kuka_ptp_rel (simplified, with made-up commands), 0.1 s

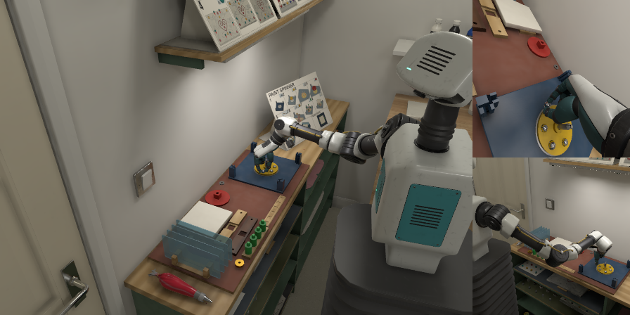R joints 19 49 66 72 -67 -48, 466 -542 60, 0 1 -100, 90 43 0, 4, tips 15 32 125, 16 58 126, 6 44 67, -10 41 60, -21 40 55. Torso joints 443. Base. Camera 192 762 970, 24 -81 -54, -96 -28 -1

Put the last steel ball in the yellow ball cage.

PTP_REL {A1 3.27, A2 -0.75, A3 -4.38, A4 -0.76, A5 -1.26, A6 -3.53}
GRIP(0.0)
